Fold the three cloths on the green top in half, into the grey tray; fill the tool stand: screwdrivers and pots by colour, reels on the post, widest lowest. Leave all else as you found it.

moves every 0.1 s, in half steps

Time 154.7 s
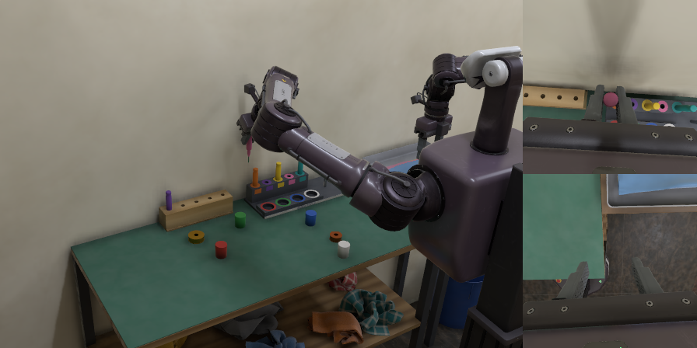C529 R637715672500600500581500558060e704632642 L499706670470582549586500552016e518644563

L577498542e537498557
L577498542e542498557
L576498541e545500556
L576500541e547504555
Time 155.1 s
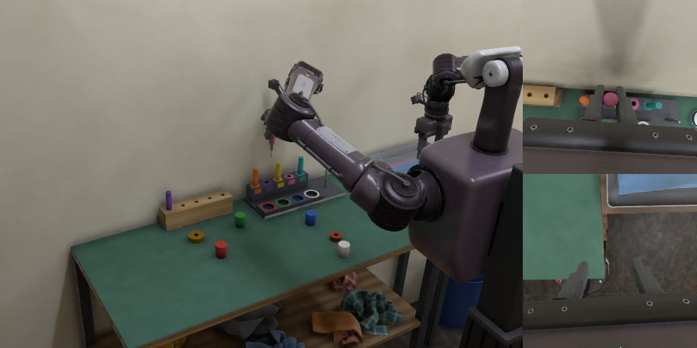C529 R637715672500600500581500558060e704632642 L519706681471582549586500552016e526643574

L574504540e550506555
L568510535
L541522520
L513534505
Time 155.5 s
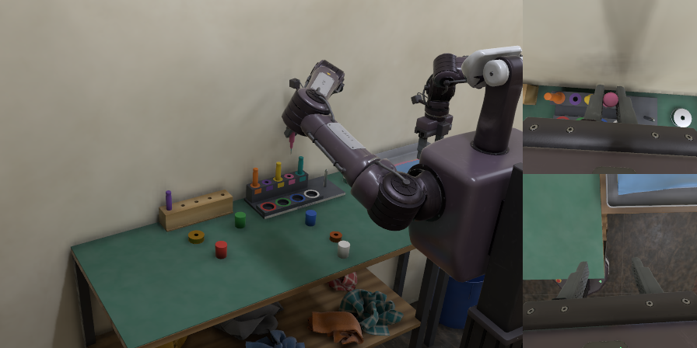C529 R637715673500600500581500558060e704632642 L532709689470582549586501552016e535644583

L499540497
L496542495
L499540497
L502538496
